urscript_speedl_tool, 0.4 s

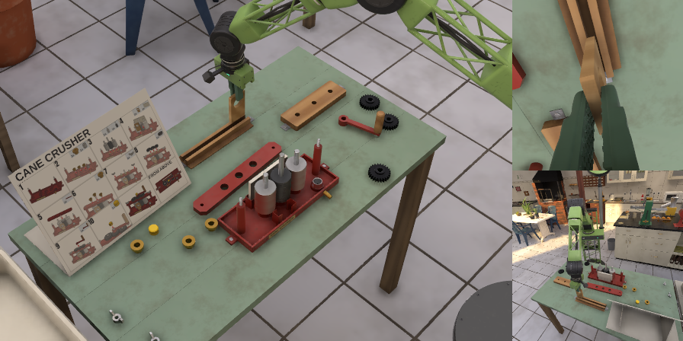R -45 1380 1521, 6 100 6, -71 0 71, 9. Base. Camera 1499, 0 74 67, 100 -1 0

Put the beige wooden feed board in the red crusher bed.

speedl(in_tool([-0.008, 0.000, -0.095, 0.00, 0.00, 0.00]), a=5)
rq_move(254)
set_base([0.000, 0.000, 0.000])
